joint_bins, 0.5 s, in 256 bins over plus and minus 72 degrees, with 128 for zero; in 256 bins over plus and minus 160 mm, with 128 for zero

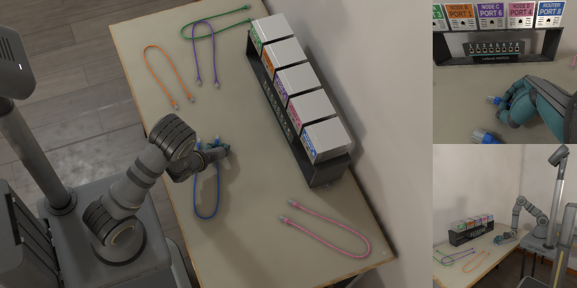R joints -21 45 10 133 12 -56 51, 425 228 800, 28 67 -69, 92 -38 0, 0, tips 15 32 90, 16 47 92, 5 37 60. Torso joints 547. Base. Camera 123 -491 2351, 17 42 -89, 94 -35 2

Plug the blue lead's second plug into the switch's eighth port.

128 121 129 131 130 132 127 1 127 122 134 127 133 134 128 128 126 128 128 128 128
